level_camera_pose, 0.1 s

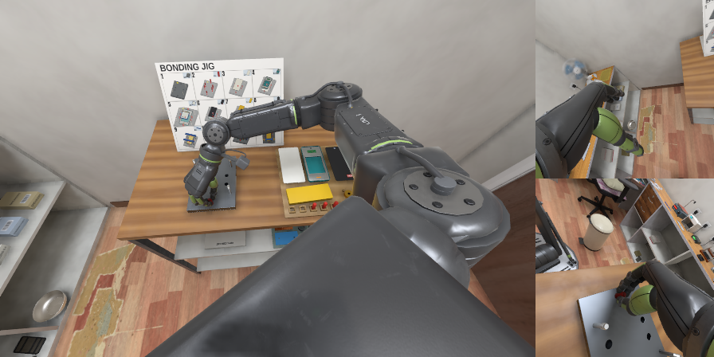R -178 536 281, 1 100 0, -65 0 -76, 3, tips 15 38 124, 24 56 125, 6 56 126, -10 43 56, -22 42 51. L -522 103 15, 0 100 0, 60 0 -80, 96, tips 15 12 123, 21 -106 124, 4 -106 125, -13 -107 122, -28 -104 102. Base. Head -37 56. Camera 581, 0 83 56, 100 0 0
R456634320501600500435500424003t500500500i500500500m500500500r500500500l500500500 L370526254500600500560500420096t500500500i500500500m500500500r500500500l500500500 B500500500 E500500

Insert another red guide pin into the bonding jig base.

R455636320501600500435501424000t500508498i499497499m500496498r500499501
